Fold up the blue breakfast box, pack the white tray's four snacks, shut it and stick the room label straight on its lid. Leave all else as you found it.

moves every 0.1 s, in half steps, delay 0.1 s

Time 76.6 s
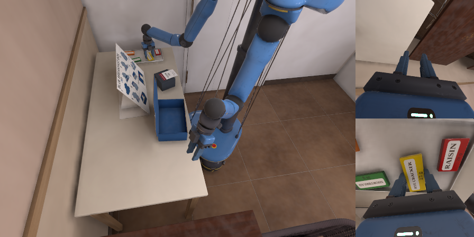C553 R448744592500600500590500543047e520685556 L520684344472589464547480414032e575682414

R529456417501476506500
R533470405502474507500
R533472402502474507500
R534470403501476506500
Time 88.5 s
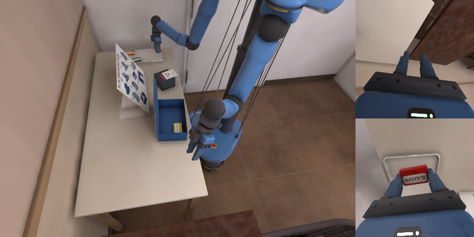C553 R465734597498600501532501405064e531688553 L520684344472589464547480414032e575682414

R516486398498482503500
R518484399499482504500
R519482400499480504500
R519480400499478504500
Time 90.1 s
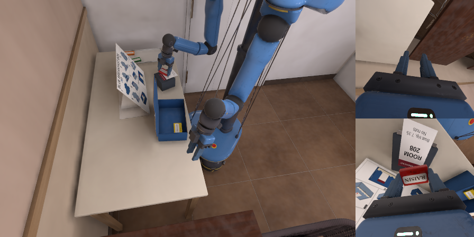C553 R483719510486599495585510448064e558690546 L520684344472589464547480414032e575682414

R519508397498504499500
R519506397498510499500
R519506397500518497500
R519506397499528494500
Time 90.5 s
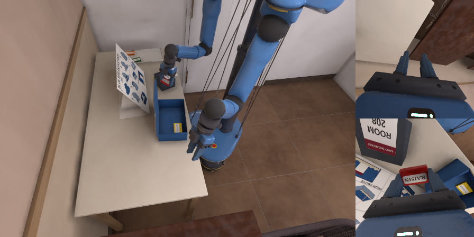C553 R487720487486599496583509445064e549691542 L520684344472589464547480414032e575682414

R516506398500536493500
R515506396500542493500
R513504395500546493500
R510502396498546493500
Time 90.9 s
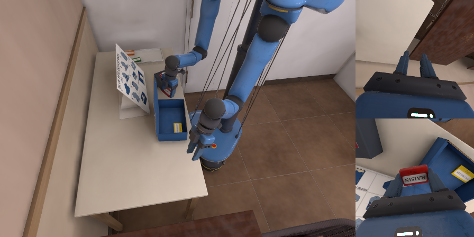C553 R491722465489599500567507426064e540689528 L520684344472589464547480414032e575682414

R507502396498546493500
R505502396498546493500
R503502395496544492500
R500502396495542494500
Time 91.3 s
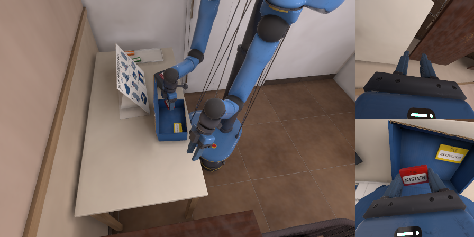C553 R493723440496600502533504406064e530681505 L520684344472589464547480414032e575682414

R496502395496536495500
R494508401496530495500
R494542434497518498500
R497578468497508500500
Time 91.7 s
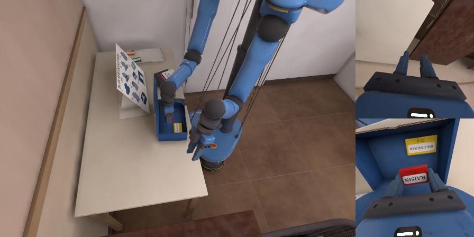C553 R492724420500600501510501401064e526673492 L520684344472589464547480414032e575682414

R499598492
R498596499
R499570502
R499538502500500500509
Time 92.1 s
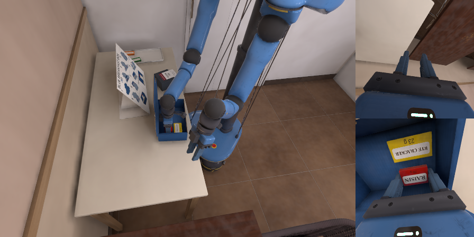C553 R492743416500600501507501400064e524669487 L520684344472589464547480414032e575682414

R497514500
R499504502
hold
hold
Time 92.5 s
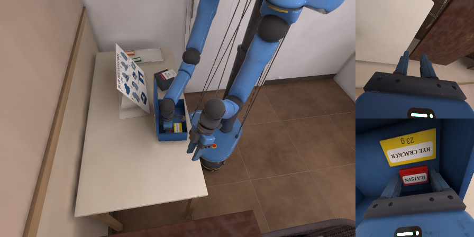C553 R492748416500600501507501400073e524667486 L520684344472589464547480414032e575682414

hold
hold
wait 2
R500502500
hold
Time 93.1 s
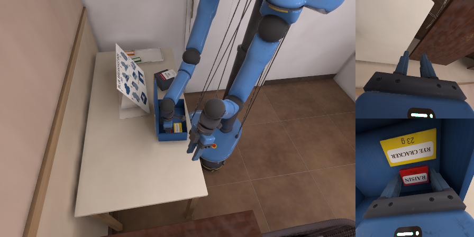C553 R492748416500600501507501400073e524667486 L520684344472589464547480414032e575682414

hold
R499502502500500500500
hold
R500494500
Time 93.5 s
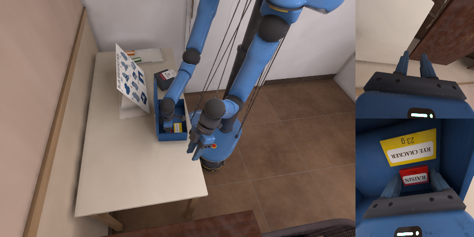C553 R492748416500600500507500400073e524667486 L520684344472589464547480414032e575682414

R500456500
R500414500
R501398508500498500500
R505406521500496500482
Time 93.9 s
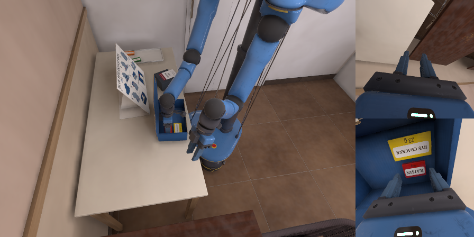C553 R492736416500600500507500400073e525670488 L520684344472589464547480414032e575682414

R510440554500490503500
R515478588500482503500
R513494604500480503500
R507496608499482504500
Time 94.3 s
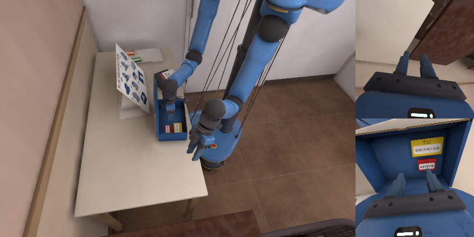C553 R494726430498600499517500401055e529678499 L520684344472589464547480414032e575682414

R502498608500482503500
R499498609500482503500
R493496607500484503500
R489496606502486504500
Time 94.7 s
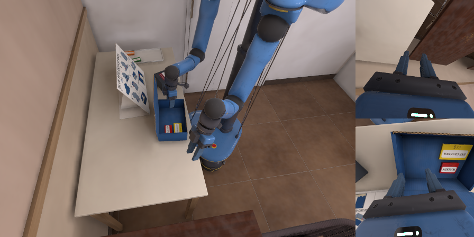C553 R494725454496600498529499404055e536687519 L520684344472589464547480414032e575682414

R483498604500488503500
R478498603500488503500
R475496604502490501500
R471496603502494501500
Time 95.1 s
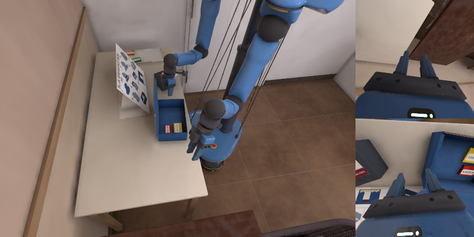C553 R490724476494600497538500408055e543690534 L520684344472589464547480414032e575682414

R467498602
R463500600
R460500597
R457500598
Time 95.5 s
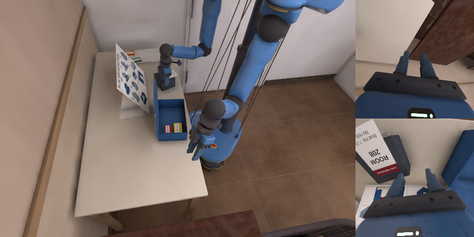C553 R483724498494600497540500408055e549691542 L520684344472589464547480414032e575682414

R455502598
R451502596
R450504595
R447506595
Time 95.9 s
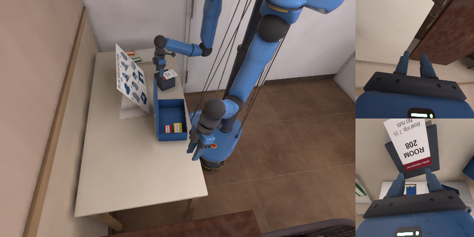C553 R473724519494600497540499408055e550691542 L520684344472589464547480414032e575682414

R444506593
R442506592
R439508589
R437510588
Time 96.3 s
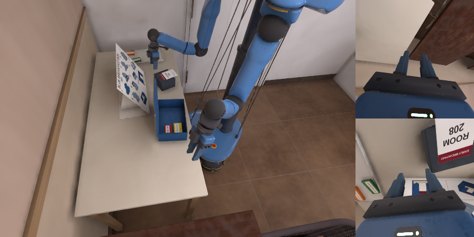C553 R460726542494600497540500408055e540690541 L520684344472589464547480414032e575682414

R436512587
R436512587
R434514586
R432516584
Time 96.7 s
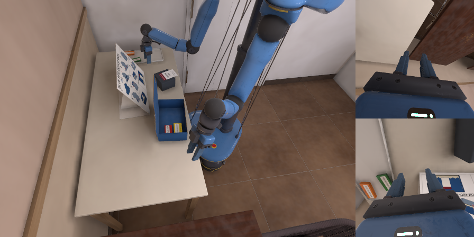C553 R448728558494600497540500408055e530689544 L520684344472589464547480414032e575682414

R431516583
R430516580
R429518579
R432518574
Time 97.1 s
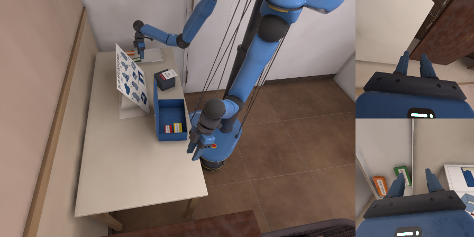C553 R431733578494600497540500408055e510681554 L520684344472589464547480414032e575682414

R458510546
R485502516
hold
hold
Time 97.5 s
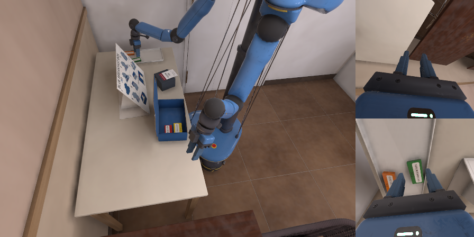C553 R426734584494600497540500408055e504677558 L520684344472589464547480414032e575682414

hold
hold
R499546502500498500500
R499584504500498500497
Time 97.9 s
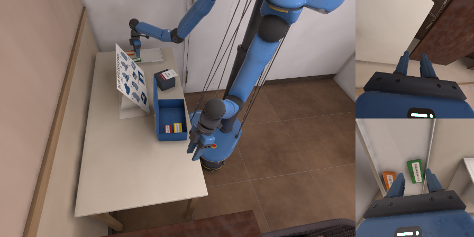C553 R426735584493600498540501408055e505678558 L520684344472589464547480414032e575682414

R502568504
R500532503
R500510500
R500500500500500500497
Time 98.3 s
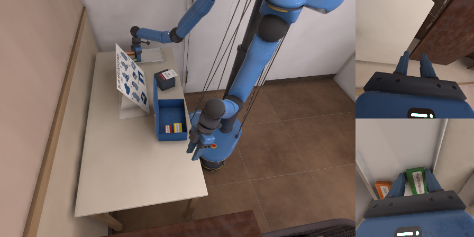C553 R426748585494600497541500409052e504677558 L520684344472589464547480414032e575682414

R500498500
R500500500500500500497
hold
R500500500500500500497
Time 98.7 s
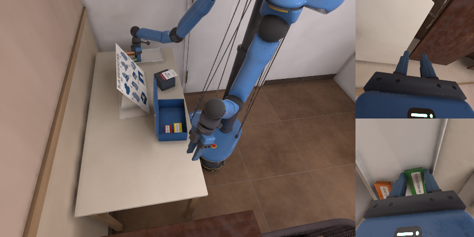C553 R426748585494600497541500409046e503677558 L520684344472589464547480414032e575682414

hold
hold
R500498500500500500497
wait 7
R508456493
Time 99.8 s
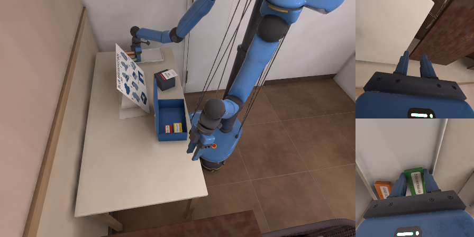C553 R426748585494600497541500409044e503677558 L520684344472589464547480414032e575682414

R519418484
R543424462
R566448442
R574464428
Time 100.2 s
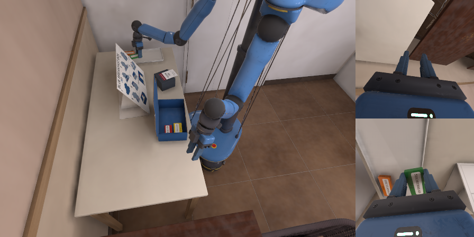C553 R432734579493600498541501409044e509681555 L520684344472589464547480414032e575682414

R572472424
R570478420498498499500
R569482417498496499500
R566484414498492499500
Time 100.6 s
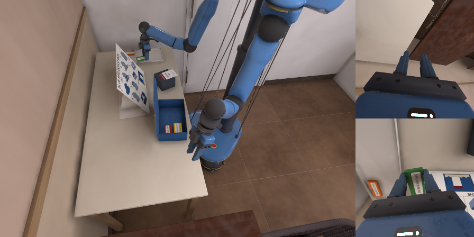C553 R447728562493600498542501409044e525687547 L520684344472589464547480414032e575682414

R563486412498488499500
R562488409498484499500
R561490408498482499500
R556492407500480500500
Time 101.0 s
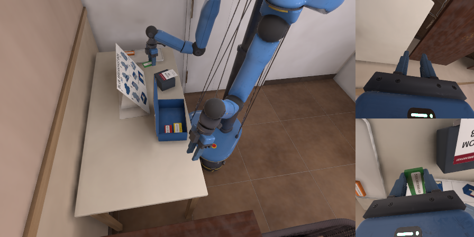C553 R461725543494600497550501413044e539690542 L520684344472589464547480414032e575682414

R555494406498478499500
R553496405498476499500
R551498404498474499500
R553498402498470499500
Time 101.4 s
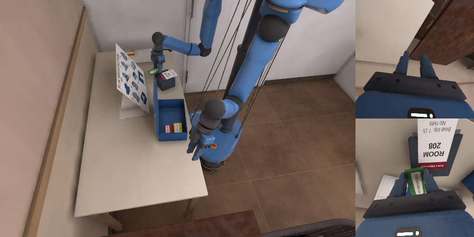C553 R472724522494600496564501423044e549691541 L520684344472589464547480414032e575682414

R550498403498468499500
R548500401498468499500
R548500401498468499500
R548500401498466499500
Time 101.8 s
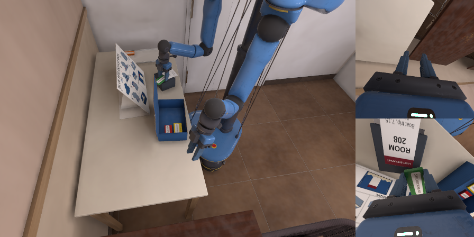C553 R483723501495600495580501440044e551691542 L520684344472589464547480414032e575682414

R545500402498464499500
R544500401498462499500
R545500399498460499500
R545500399498458499500
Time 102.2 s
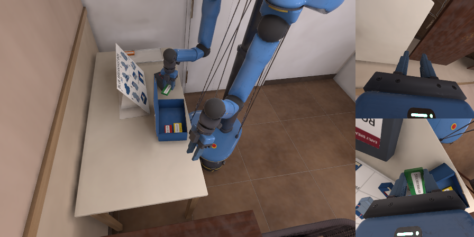C553 R493723480497600494593501464044e547691539 L520684344472589464547480414032e575682414

R544498401498458499500
R544498401498456499500
R543504405498458499500
R530538433498470499500
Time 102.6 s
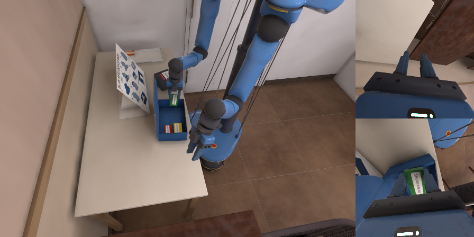C553 R502723458499600494600500496044e541690529 L520684344472589464547480414032e575682414

R516576465498484499500
R507598488
R503600500
R502574501
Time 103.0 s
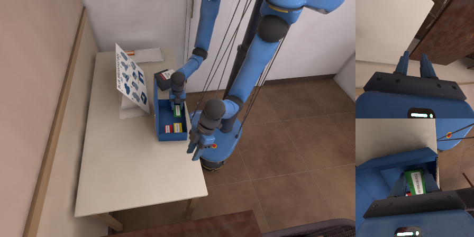C553 R505740451501600493600500506044e541689526 L520684344472589464547480414032e575682414

R502540501500500500509
R500516500
hold
hold
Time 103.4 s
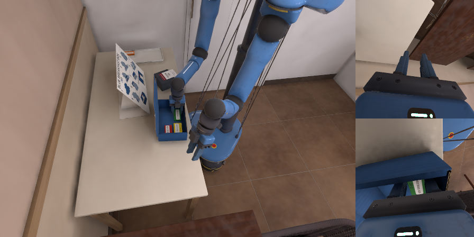C553 R505748451501600494600500506044e541689526 L520684344472589464547480414032e575682414

hold
hold
hold
hold
R500454500
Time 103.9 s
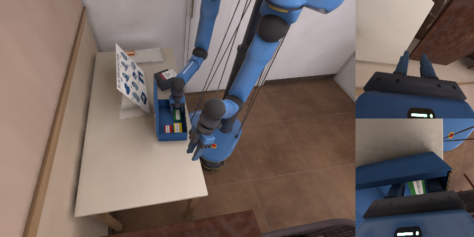C553 R505748451501600493600500506053e541689526 L520684344472589464547480414032e575682414

R500408500
R495394506499504502500
R489404519497510500500
R470438547496524499500
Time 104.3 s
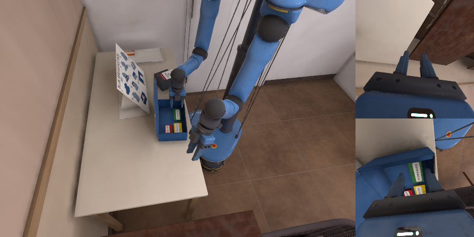C553 R504730452500600492600501504053e541689526 L520684344472589464547480414032e575682414

R451476576494540501500
R441494590492546501500
R439496592492544501500
R441496590493542502500
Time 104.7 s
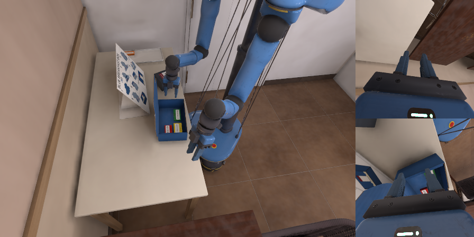C553 R494724468497599487597500476053e543690534 L520684344472589464547480414032e575682414

R442498589495542504500
R441498590495540504500
R439498592495538504500
R439500592496538505500
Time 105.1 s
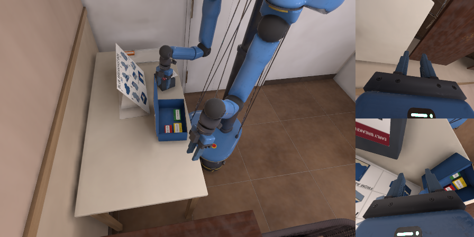C553 R481724488491598484585499448053e548691541 L520684344472589464547480414032e575682414

R438500591496536505500
R438502591496534505500
R439502592498532506500
R439502592498530506500
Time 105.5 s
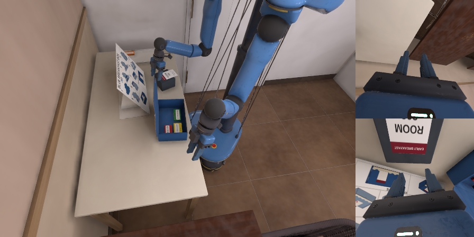C553 R468724508484597484568499427053e550691542 L520684344472589464547480414032e575682414

R437502592498528506500
R437504592498526506500
R439506592499524504500
R438506591499524504500
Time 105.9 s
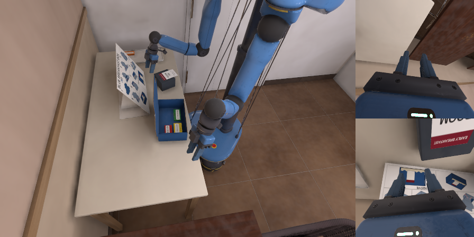C553 R454725528477596485552500415053e545691541 L520684344472589464547480414032e575682414

R437504592499522504500
R438506594499522504500
R439506592500520503500
R438508591500518503500
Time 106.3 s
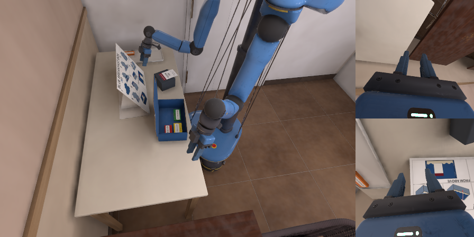C553 R441726548472595488537499407053e535690543 L520684344472589464547480414032e575682414

R438508591499516504500
R439508592500516503500
R439508592500514503500
R438510591502512504500
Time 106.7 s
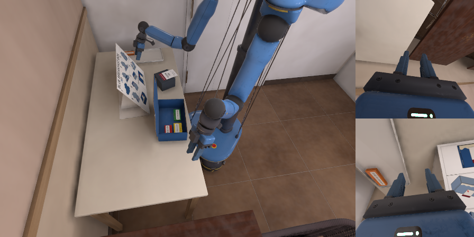C553 R427728568469595491526499403053e523686549 L520684344472589464547480414032e575682414

R439510589502512504500
R441510590500510503500
R441512590502508501500
R440512588502506501500
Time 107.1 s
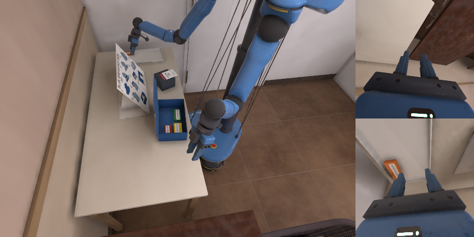C553 R414731588467594494518500402053e509680558 L520684344472589464547480414032e575682414

R444512583500504503500
R465506551
R488500516500502500500
hold
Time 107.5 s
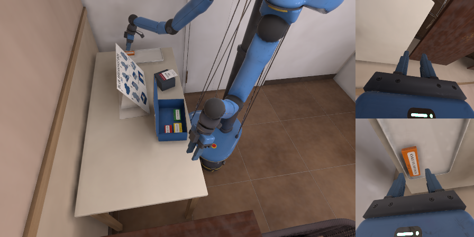C553 R405733602466594494515500401053e495668569 L520684344472589464547480414032e575682414

hold
hold
hold
hold
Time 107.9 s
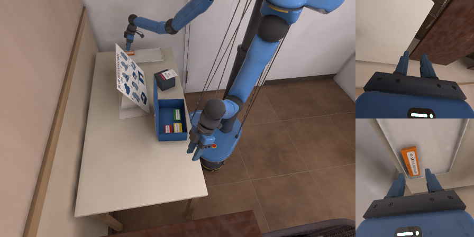C553 R405733602466594495515500401053e495668568 L520684344472589464547480414032e575682414

R500502500
R500500500
hold
hold
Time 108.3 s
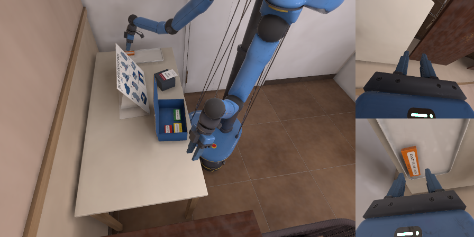C553 R405733602466594495515500401053e495668568 L520684344472589464547480414032e575682414

hold
R503522500
R507544500
R506552499
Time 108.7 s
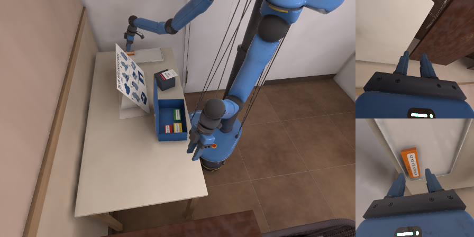C553 R405736601466594495515500401053e495668569 L520684344472589464547480414032e575682414

R503548500500500500497
R500536500
R500520500
R500508500
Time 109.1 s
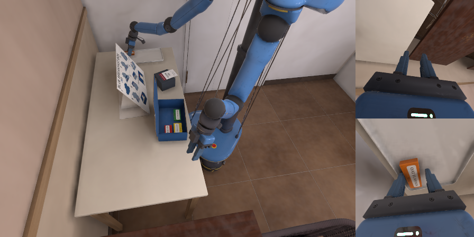C553 R405746602466594495515500401053e493666570 L520684344472589464547480414032e575682414

hold
hold
hold
R502500501500500500497
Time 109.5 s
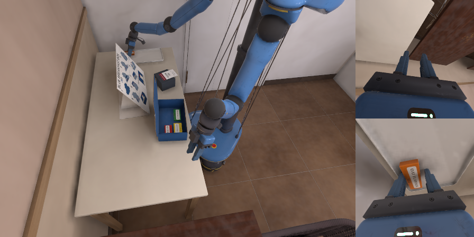C553 R406746601466594495515500401050e493666570 L520684344472589464547480414032e575682414

hold
R500500500500500500497
hold
R500498500500500500497
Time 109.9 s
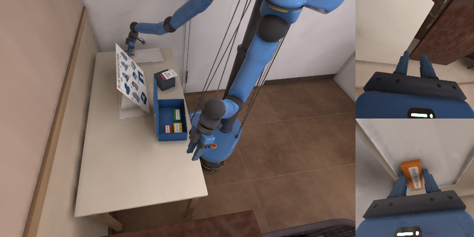C553 R406746602466594495515500401044e493666570 L520684344472589464547480414032e575682414

hold
R501500498500500500497
R501500498
R500500500500500500497
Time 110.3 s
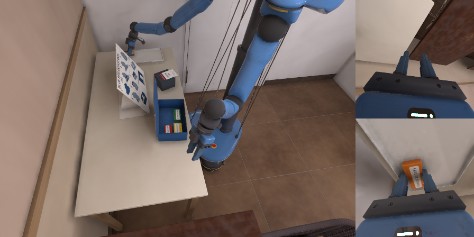C553 R406746601466594495515500401040e493666570 L520684344472589464547480414032e575682414

hold
R502500501
hold
hold
R500500500
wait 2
R508460493500496500500
